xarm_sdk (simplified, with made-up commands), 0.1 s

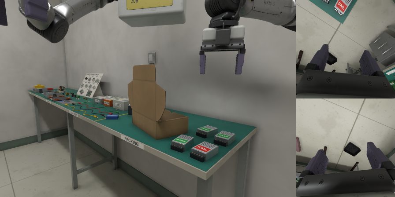R 579 -132 398, 0 0 -100, 0 100 0, 94. L 355 270 297, 0 0 -100, 11 99 0, 76. Base. Camera 838 205 292, -95 -26 -16, -27 96 0
right.set_servo_cartesian([579.3, -131.7, 397.7, -180.0, 0.0, 180.0])
right.set_gripper_position(850)
left.set_servo_cartesian([354.7, 270.5, 296.5, 179.9, 0.0, 173.8])
left.set_gripper_position(687)
base.move(0.0, 0.0, 0.0)

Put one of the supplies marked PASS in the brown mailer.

right.set_servo_cartesian([579.4, -131.6, 397.7, -180.0, 0.0, 180.0])
left.set_servo_cartesian([326.8, 250.8, 258.5, 179.9, 0.0, 170.4])
base.move(-0.1, 0.0, 0.0)
